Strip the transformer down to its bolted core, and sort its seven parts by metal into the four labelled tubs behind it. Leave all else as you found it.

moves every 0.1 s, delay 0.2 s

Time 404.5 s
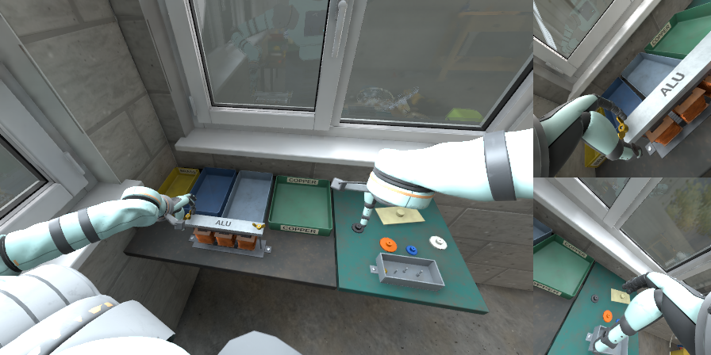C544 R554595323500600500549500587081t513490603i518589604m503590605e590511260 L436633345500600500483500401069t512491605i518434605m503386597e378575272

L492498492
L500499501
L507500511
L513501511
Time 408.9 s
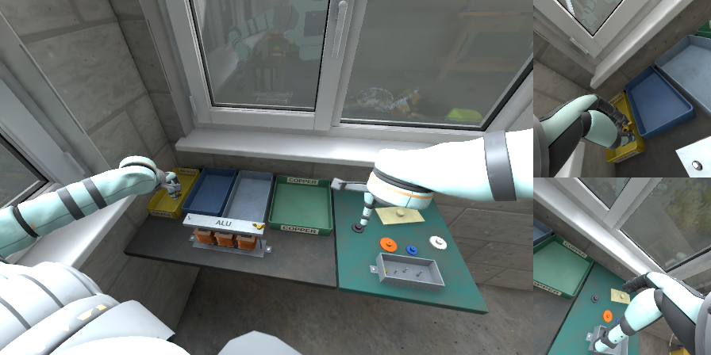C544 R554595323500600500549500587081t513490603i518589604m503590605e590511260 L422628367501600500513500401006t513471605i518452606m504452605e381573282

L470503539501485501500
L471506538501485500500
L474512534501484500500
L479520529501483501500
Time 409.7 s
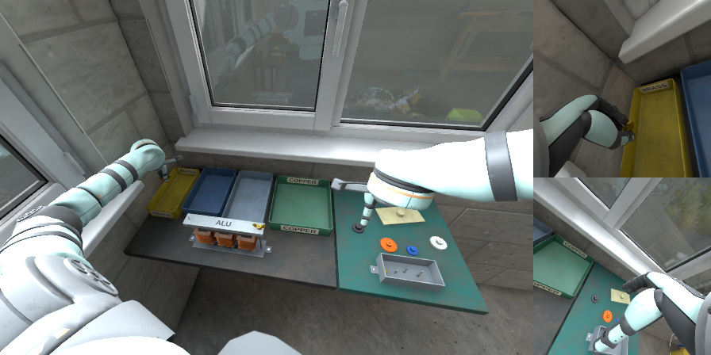C544 R554595323500600500549500587081t513490603i518589604m503590605e590511260 L400641396501600499558499419006t513470605i518452605m503452605e397584303

L502541498501494501500
L502533498
L501523498500500501500
L501514499
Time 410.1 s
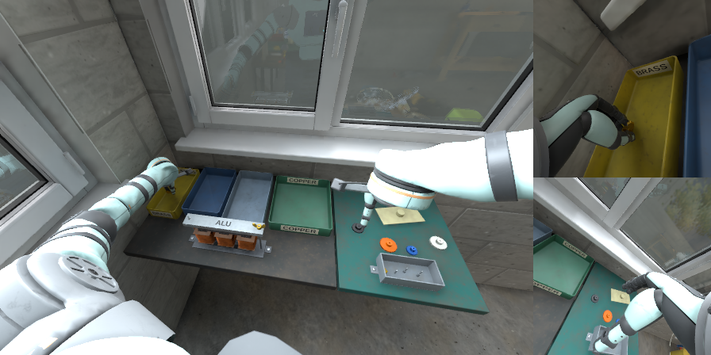C544 R554595323500600500549500587081t513490603i518589604m503590605e590511260 L400660396501600500569500428006t513470605i518452605m503452605e408593307

L501506499t500489496i499508497
Lt500491497i500507498m501504499
hold
hold
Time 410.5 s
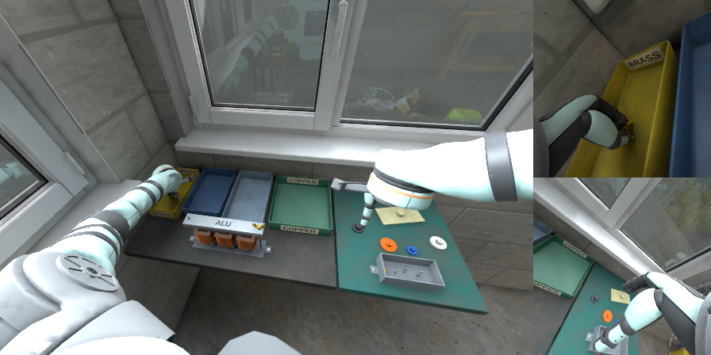C544 R553595323500600500549500587081t513490603i518589604m503590605e590511260 L400666396500600500569500428006t513471605i517452605m503452605e413595309

L500498498t500495499i499503499m500502499
L500499498t500499500i499500500m499500500
Lt500501500i499499500m499499500
Lt500501500i500498500m500498500
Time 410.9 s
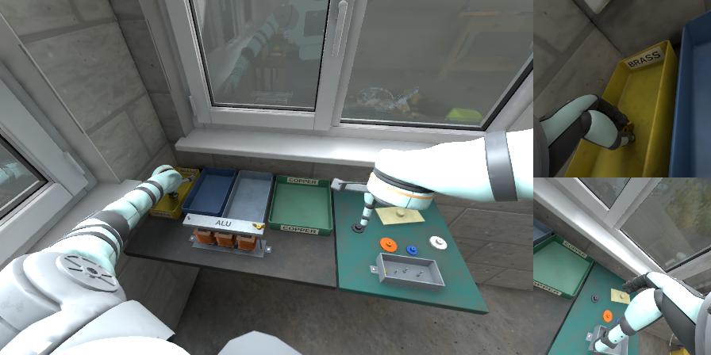C544 R554595323500600500549500587081t513490603i518589604m503590605e590511260 L400666396500600500569500428007t513471605i518452606m504451606e413595309

Lt500502499i500498499m500498499
Lt500503499i500497499m500497499
Lt500508499i500492499m500492499
Lt500506500i500493500m500493500
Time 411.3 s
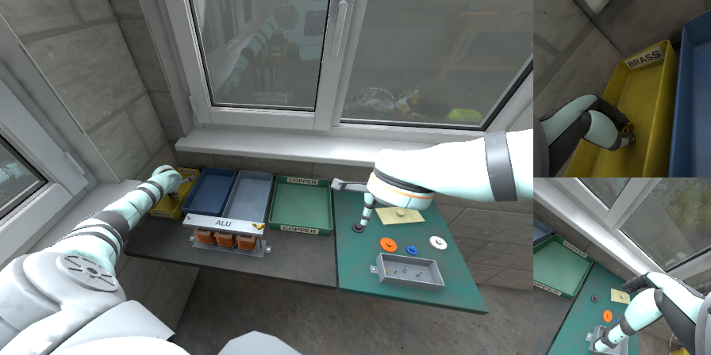C544 R553595323500600500549500587081t513490603i518589604m503590605e590511260 L400666396500600500569500428011t512473605i518449605m503449605e413596309

Lt500504500i500495500m500495500
hold
Lt500506500i500494500m500494500
L501496499t500509500i500491500m500491500
L501488499
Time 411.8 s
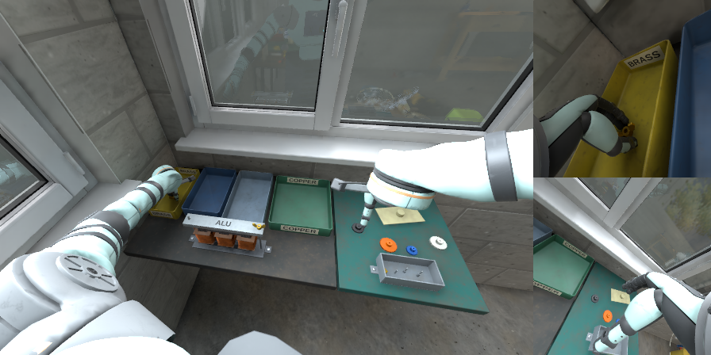C544 R554595323500600500549500587081t513490603i518589604m503590605e590511260 L400666396500600500569500428024t512479604i518443605m503443605e413596309

L500478498
L500465498500503500500
L500454498500507500500e475481493
L501448498500509500500
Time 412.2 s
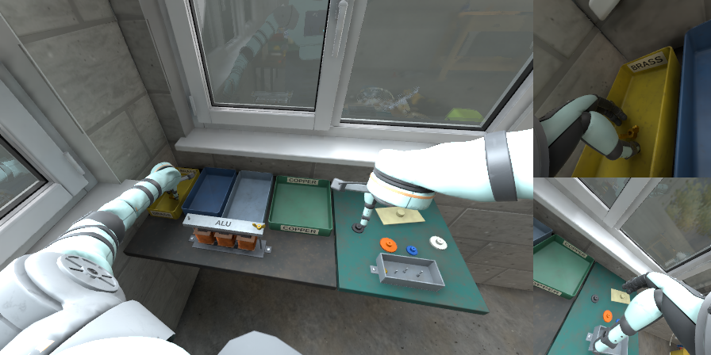C544 R553595323500600500549500587081t513490603i518589604m503590605e590511260 L400662396500600500569500428040t512487604i518434605m503434605e410594308

L502446497500510500500
L509448493500512500500
L519452488500514499500
L529461482500514499500
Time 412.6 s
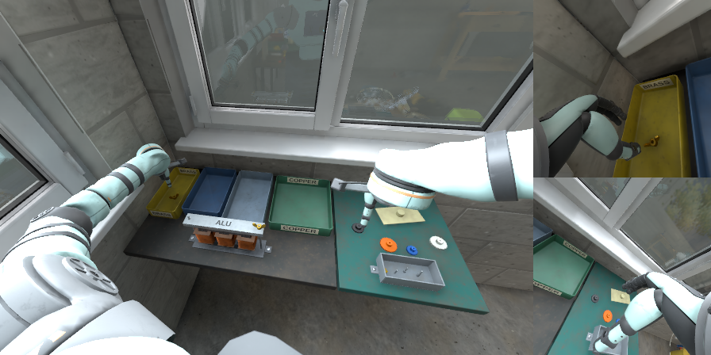C544 R554594323500600500549500587081t513490603i518589604m503590605e590511260 L400640396500600500560501420041t512488604i518434605m503434605e399585304

L537471477499513500500
L543481474499511500500
L545488473500509499500
L546492473500509499500
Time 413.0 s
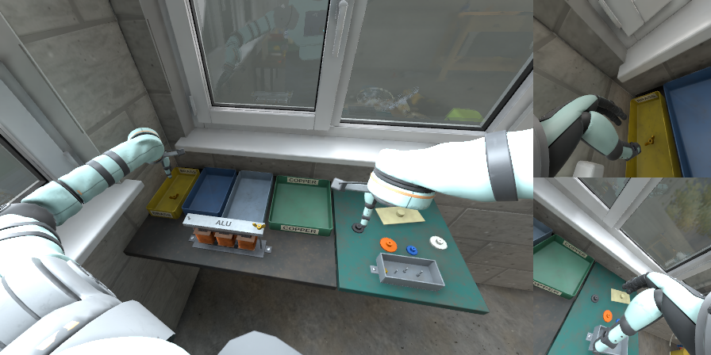C544 R554594323500600500549500587081t513490603i518589604m503590605e590511260 L412624389499600501542501409041t512488604i518434605m503434605e391576299

L546496473499509499500
L546497473499509499500
L546497472499510500500
L546497472499510500500
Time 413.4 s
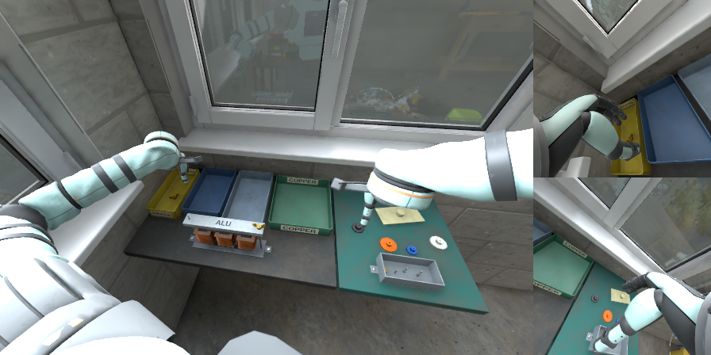C544 R554594323500600500549500587081t513490603i518589604m503590605e590511260 L432621378500600501529501404041t512488604i518434605m503434605e390576298

L547497472500510499500
L547498472500510499500
L547498472499510499500
L546497473499510499500
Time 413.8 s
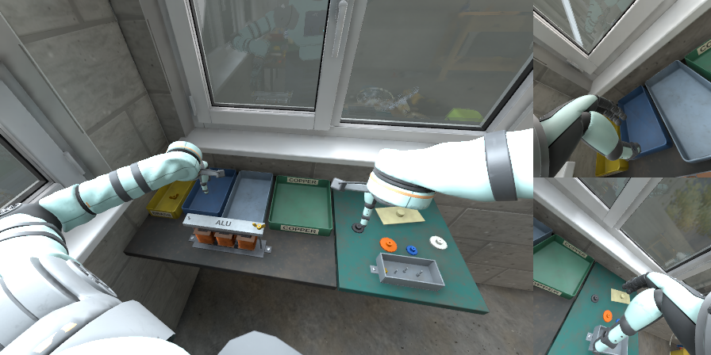C544 R553594323500600500549500587081t513490603i518589604m503590605e590511260 L452620366499600501514501401041t512488604i518434605m503434605e393579301

L546497473500509500500
L546497472500509500500
L546498472499510499500
L543504474499510499500
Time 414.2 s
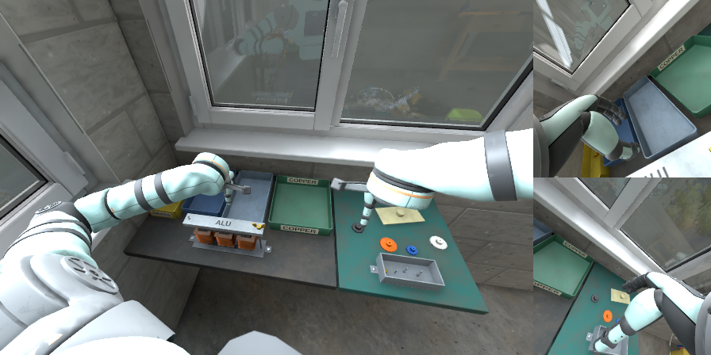C544 R553594323500600500549500587081t513490603i518589604m503590605e590511260 L473620354499600501500501400041t512488604i518434605m503434605e402586307

L539513476500509500500
L527522483500506500500
L512527491
L503524496
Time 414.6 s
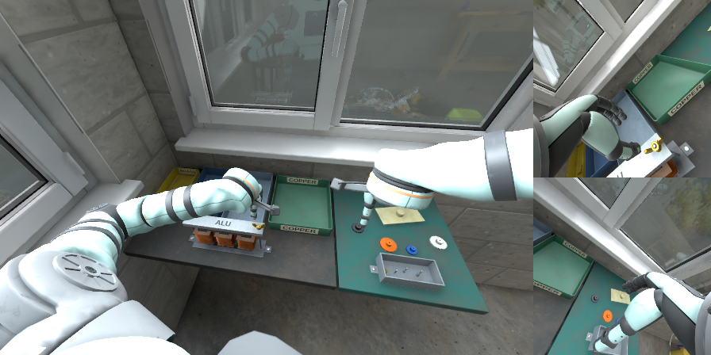C544 R553594323500600500549500587081t513490603i518589604m503590605e589511260 L492623343499600501485500401041t512488604i518434605m503434605e416595312

L500517498
L500509499
hold
hold
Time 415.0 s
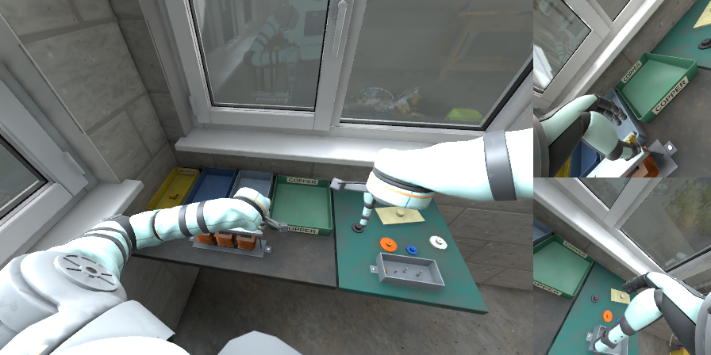C544 R553594323500600500549500587081t513490603i518589604m503590605e590511260 L495633341500600500483500401041t512488604i518434605m503434605e417600309

hold
L501498503
L501498507
L502498509
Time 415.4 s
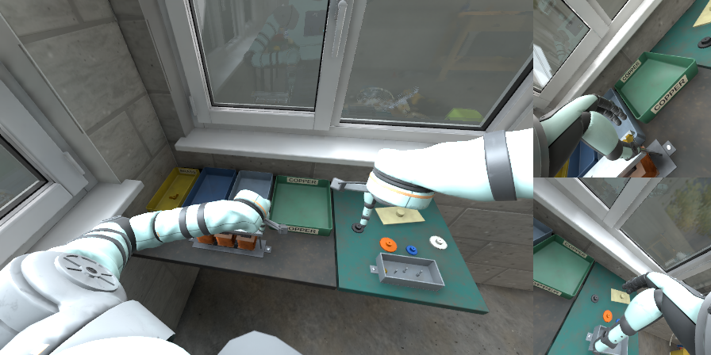C544 R553594323500600500549500587081t513490603i518589604m503590605e589511260 L495634341500600500483500401041t512488604i518434605m503434605e417600308

L502498509
L502498510
L502498510t501494500
L502498510t501489500
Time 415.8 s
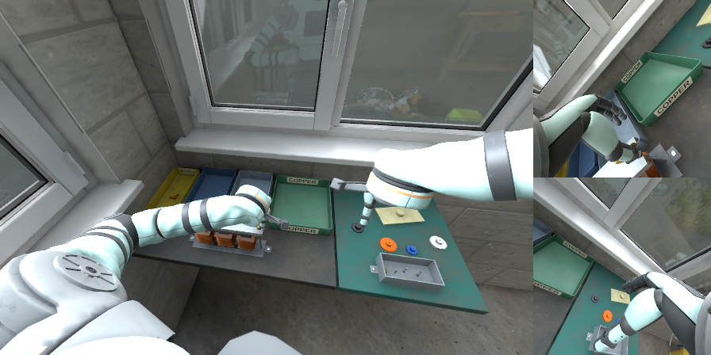C544 R553594323500600500549500587081t513490603i518589604m503590605e590511260 L496634345500600500483500401047t512493604i518434605m503434605e418599310

L502498510t501484500
L502499509t501480500
L502499509t501476499
Lt502472499
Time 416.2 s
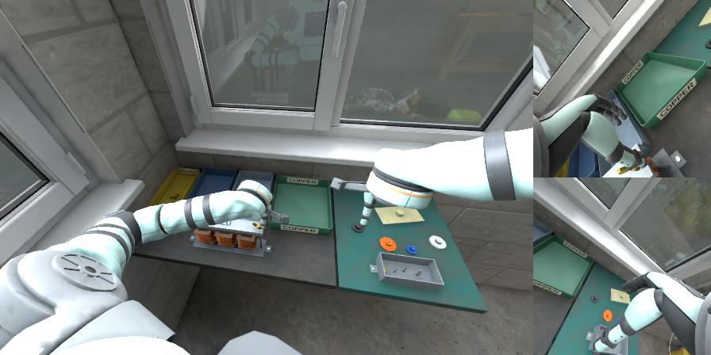C544 R553594324500600500549500587081t513490603i518589604m503590605e590511261 L496634348500600499483499401056t512503604i518434605m503434605e419599312

L501498508t502469498
Lt503466497
L501499509t503463496
Lt503461494
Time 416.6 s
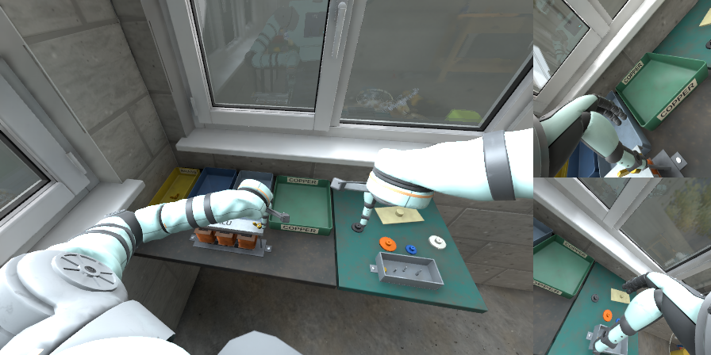C544 R554594324500600500549500587081t513490603i518589604m503590605e590511262 L497634349500600499483499402057t512504604i518434605m503434605e420599313

Lt503460493
L501499505t502469492
Lt499506502
Lt498520505
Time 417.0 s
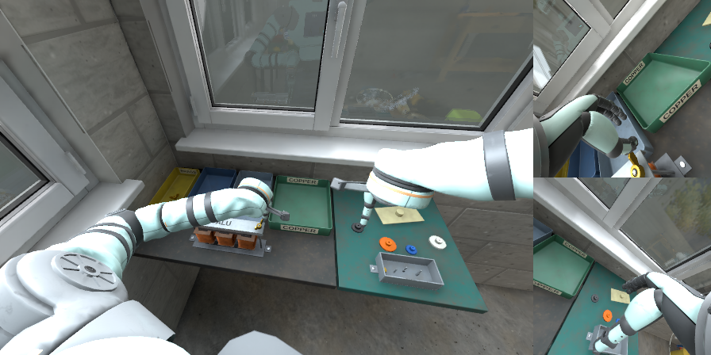C544 R553595323500600500549500587081t513490603i518589604m503590605e590511261 L497634351500600500483500401026t514472601i518434605m503434605e420598312

Lt498523506
L500497496t499515503
L500498497
L500498497
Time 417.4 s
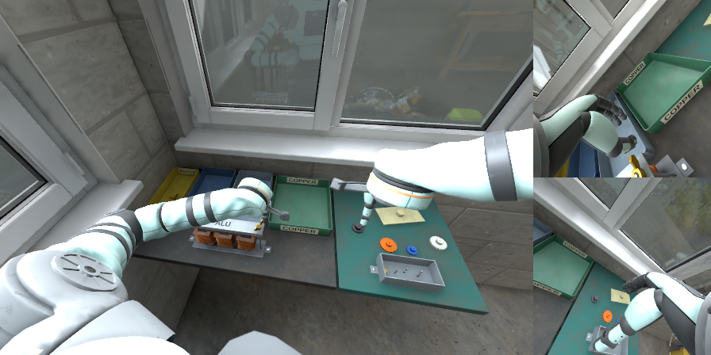C544 R553594323500600500549500587081t513490603i518589604m503590605e590511260 L496634350500600500483500401034t513481603i518434605m503434605e419598311

Lt500502500
Lt499502500
Lt499502500
Lt499502500
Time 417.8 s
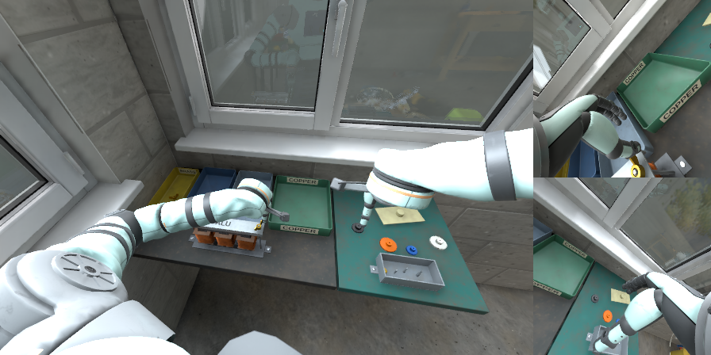C544 R553595323500600500549500587081t513490603i518589604m503590605e589511260 L496634349500600500483500401040t513487604i518434605m503434605e419598311

Lt499507500m500487501
Lt498510499m501478500
Lt498511499m501477499
Lt499506499m501477496
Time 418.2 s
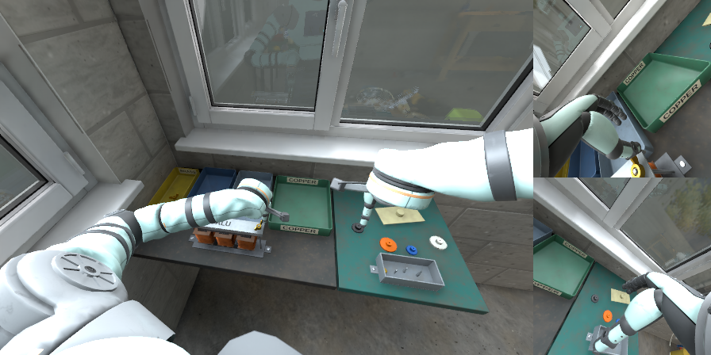C544 R553594323500600500549500587081t513490603i518589604m503590605e589511260 L496634349500600500483500401043t513488604i518434605m503432605e419598311

Lt500499500m500479494
Lt501495501m500483495
Lt501494501m500488496
Lm500491497
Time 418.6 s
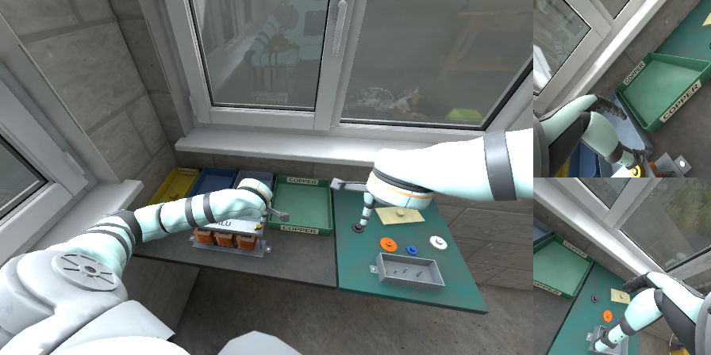C544 R553594323500600500549500587081t513490603i518589604m503590605e590511260 L496634349500600500483500401066t512497604i518434605m504403603e419598311

Lm500493497
Lm500494498
hold
hold
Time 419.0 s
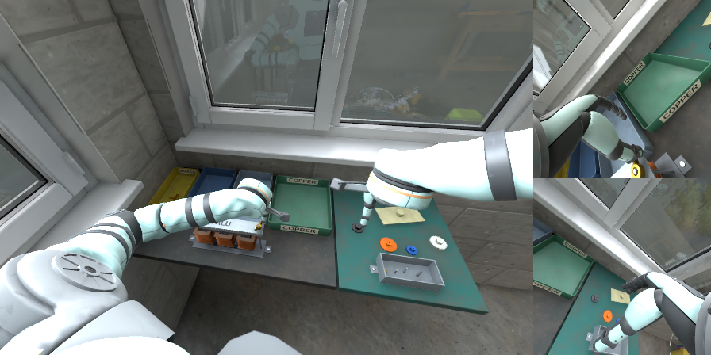C544 R553594323500600500549500587081t513490603i518589604m503590605e589511260 L496634349500600500483500401068t513492605i518434605m504388598e419598311

hold
L500499499
L501499501
L501500502
hold
Lt501500499
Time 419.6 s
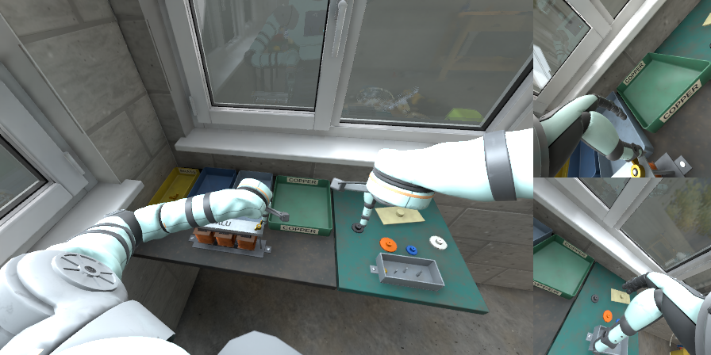C544 R553594323500600500549500587081t513490603i518589604m503590605e589511260 L496634350500600500483500401070t513492605i518434605m504385597e419598311

L500498499t501501499
Lt502502499
L500498497t499500500
L500499485
L499499472
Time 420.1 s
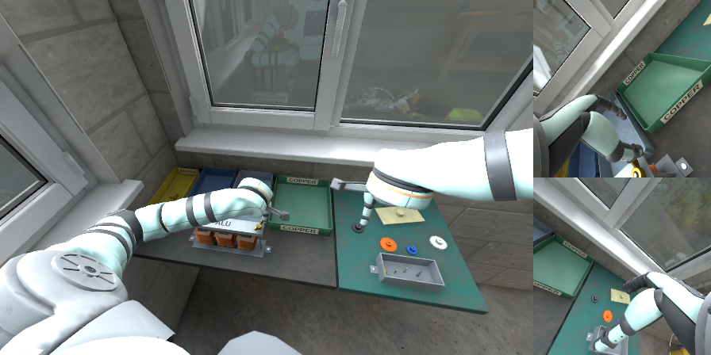C544 R553594323500600500549500587081t513490603i518589604m503590605e589511260 L496634350500600500483500401070t514492604i518434605m504385597e419598311

L496499463e493507490
L492499463
L486498483
L482498504
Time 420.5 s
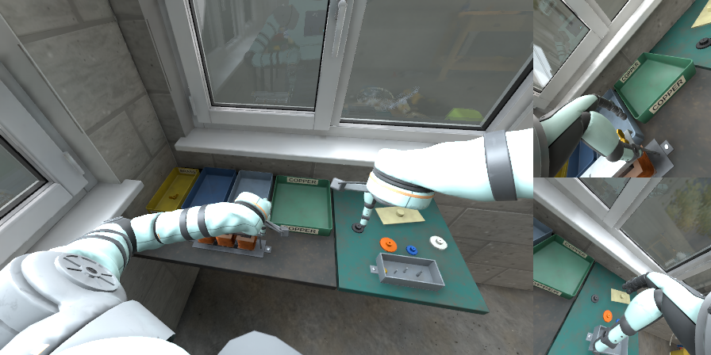C544 R553594323500600500549500587081t513490603i518589604m503590605e589511260 L495635338500600500483500401069t513491604i518434605m504385597e418601308

L479499505
L477499495
L483498484
L492499476
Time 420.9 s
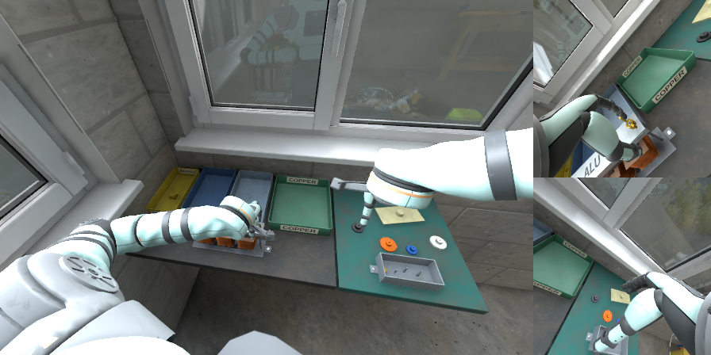C544 R553594323500600500549500587081t513490603i518589604m503590605e589511260 L487634336500600500483500401069t513491604i519433605m504385597e409598305

L505499477
L517498482
L524498494e525516507
L525498505
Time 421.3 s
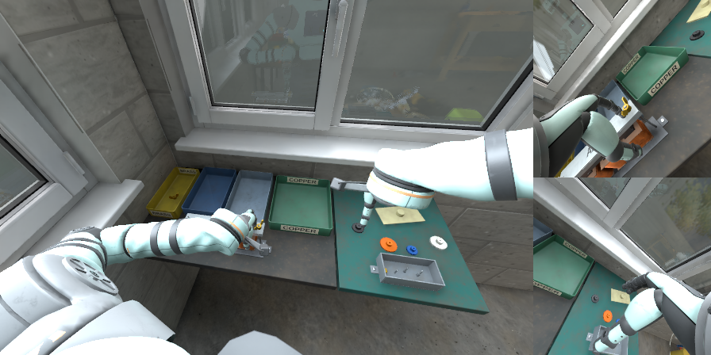C544 R553594323500600500549500587081t513490603i518589604m503590605e590511260 L486634328500600500483500401071t513491604i517429605m504385597e407599301

L518498515
L507499522
L493499521
L481498514
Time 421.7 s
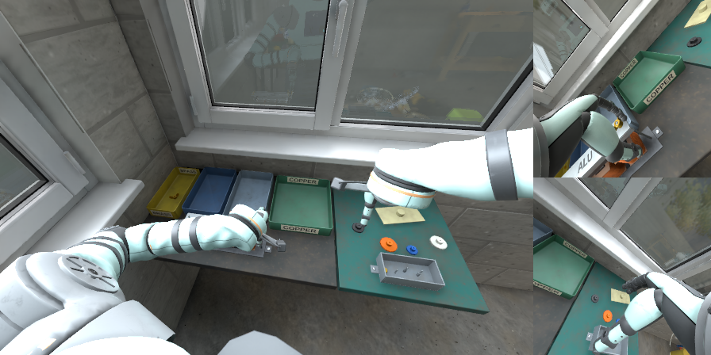C544 R553594323500600500549500587081t513490603i518589604m503590605e590511260 L493634332500600500484500401068t513491604i517436605m504385597e416603304

L476498501
L477498489
L487498480e486495492
L499498476
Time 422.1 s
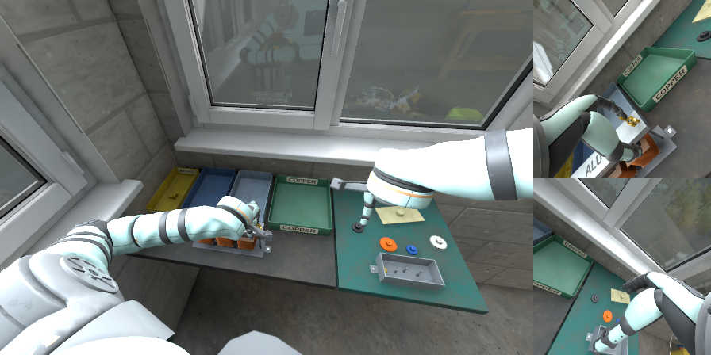C544 R553594323500600500549500587081t513490603i518589604m503590605e589511260 L485634336500600500483500401070t513491604i519433605m504385597e408597304

L512499479
L521498486
L524498498
L522498510
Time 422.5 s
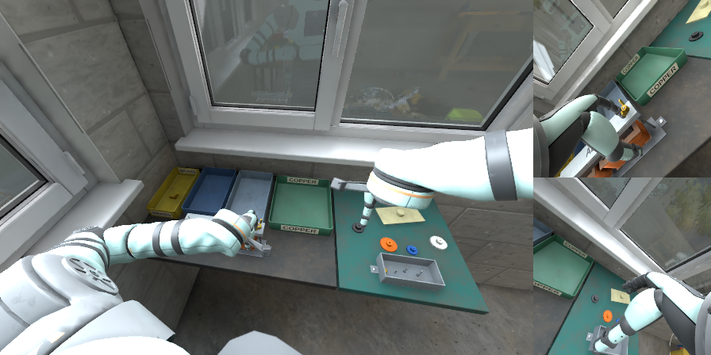C544 R553594323500600500549500587081t513490603i518589604m503590605e590511260 L487634328500600500483500401071t513491604i517430605m504385597e408599301

L513498519
L501499523
L487499518
L478498509
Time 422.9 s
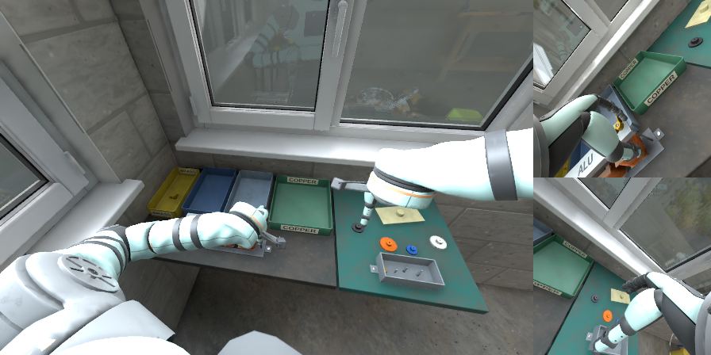C544 R553594323500600500549500587081t513490603i518589604m503590605e590511260 L493634334500600500483500401068t513491604i518436605m504385597e416603305

L476498496e476484494
L480498484e480489491
L492498477e492501491
L505498475e505512494
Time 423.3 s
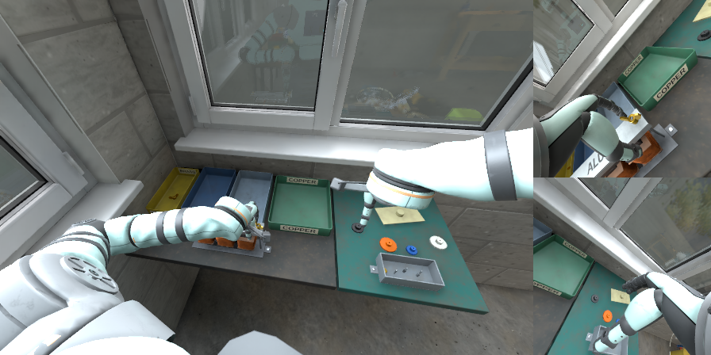C544 R553594323500600500549500587081t513490603i518589604m503590605e589511260 L485634335500600500483500401070t513491604i519432605m504385597e407597304

L516499482
L524498492
L524498503
L519498514
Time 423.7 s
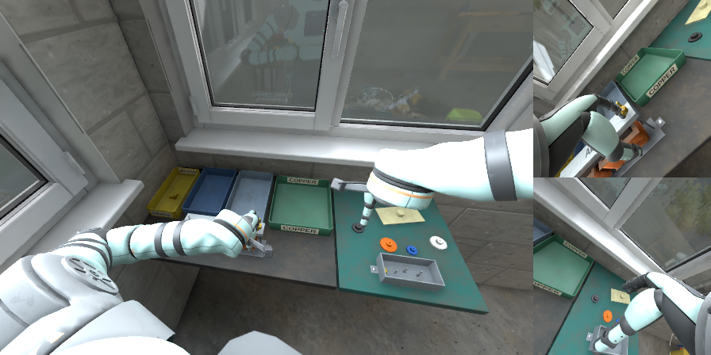C544 R553594323500600500549500587081t513490603i518589604m503590605e590511260 L488634328500600500484500401071t513491604i516431605m504385597e409600301

L507499521
L494498523
L483498515
L476498503
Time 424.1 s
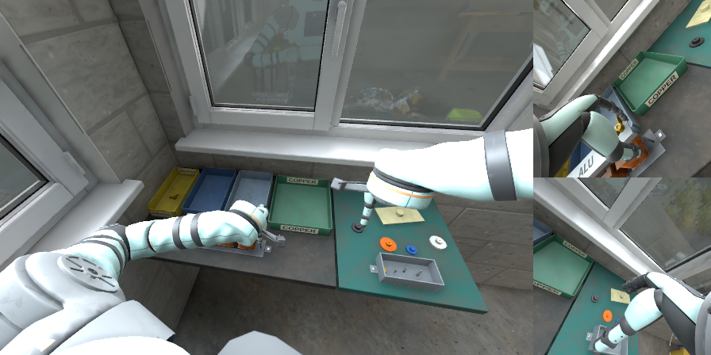C544 R553595323500600500549500587081t513490603i518589604m503590605e589511260 L493634335500600500483500401068t513491604i518436605m504385597e415603305

L478498490e477487493
L484498480
L497498476
L510499477i499503500
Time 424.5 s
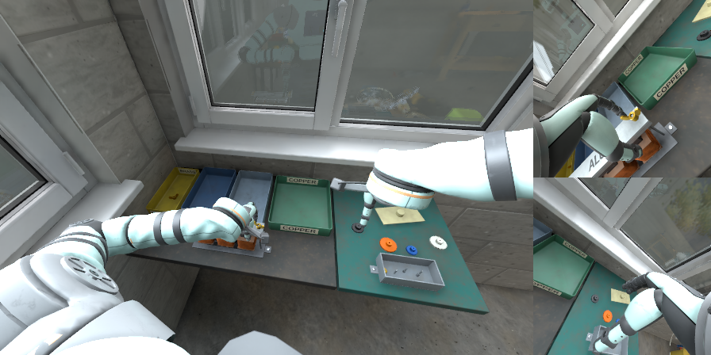C544 R553594323500600500549500587081t513490603i518589604m503590605e590511260 L484634334500600500483500401071t513491604i519431605m504385597e407596303

L520499486
L525498497
L522498509
L515499518
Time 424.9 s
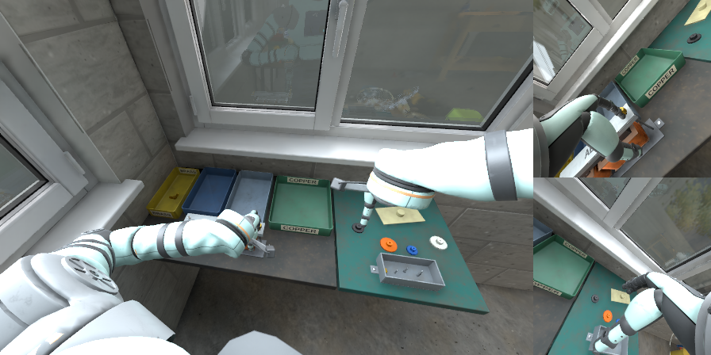C544 R554594323500600500549500587081t513490603i518589604m503590605e590511260 L489634328500600500484500401071t513491604i516431605m504385597e410601301

L502499522
L489498519
L481498509
L480498498e480486497
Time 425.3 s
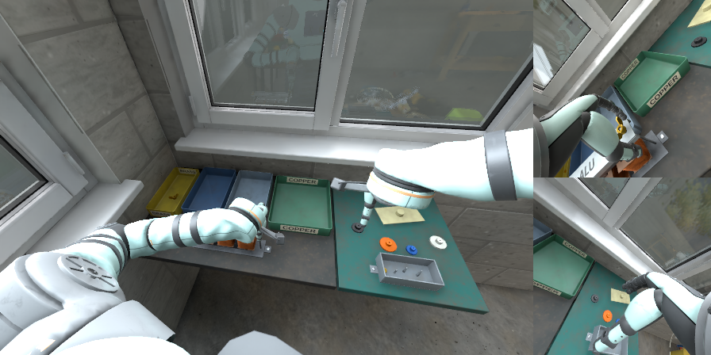C544 R553595323500600500549500587081t513490603i518589604m503590605e589511260 L492634336499600500483500401069t513491604i517434605m504385597e415602305

L486498492
L493498493
L501499502
L508500511
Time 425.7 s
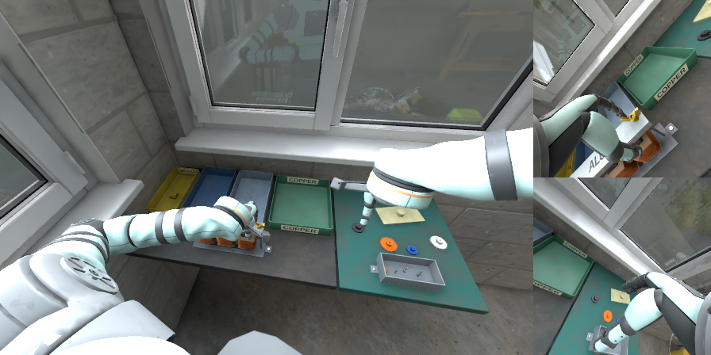C544 R553594323500600500549500587081t513490603i518589604m503590605e590511260 L485633336500600500483500401069t513491604i518434605m504385597e408596304

L514501510
L517502504
L512501500
hold
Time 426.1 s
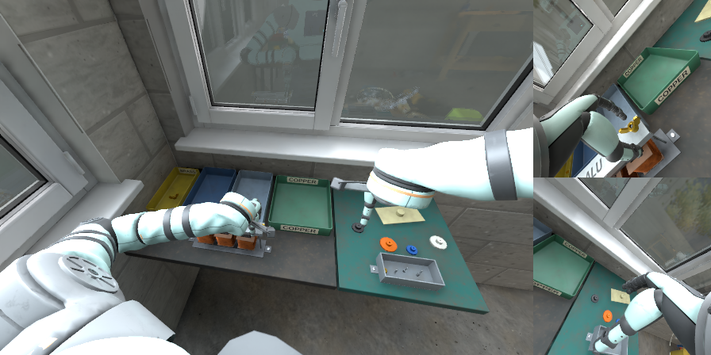C544 R553594323500600500549500587081t513490603i518589604m503590605e590511260 L489634339500600500483500401069t513491604i518434605m504385597e410597305

hold
hold
Lt501486500i500506500m500507503
Li500511500m500517508
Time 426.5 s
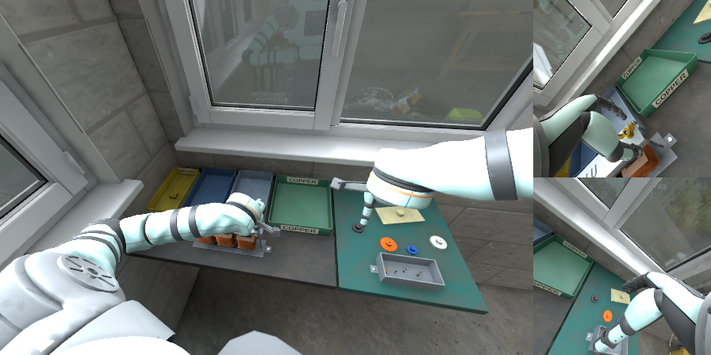C544 R553594323500600500549500587081t513490603i518589604m503590605e590511260 L491635339500600500483500401069t513491604i518434605m504385597e413599306

Lm499522509
Lt501494500m499523507
Lm499523504
Lm500523502
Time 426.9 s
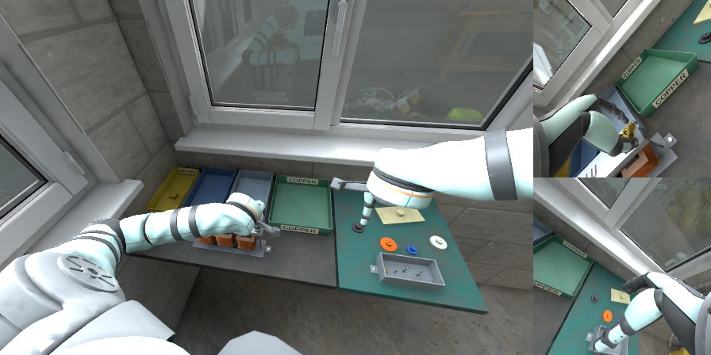C544 R553594323500600500549500587081t513490603i518589604m503590605e590511260 L491635339500600500483500401043t514479604i518443605m503403605e413599306

Lm500523499
Lm501521498
Lm501517497
hold
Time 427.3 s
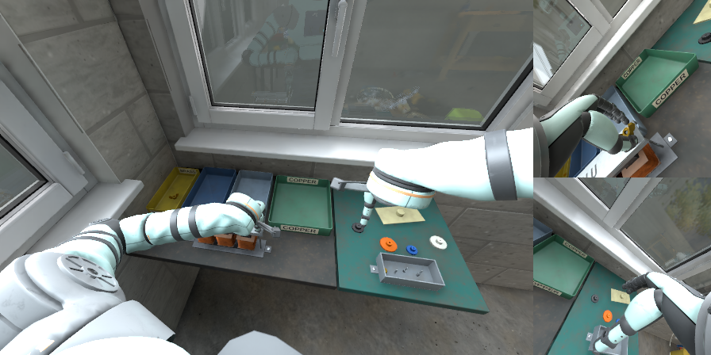C544 R553594323500600500549500587081t513490603i518589604m503590605e590511260 L491635339500600500483500401027t514477604i517445605m503431607e413599306

Lm500506499
hold
Lt498499500i500502500
L500498498t498496500i500504500m500504500
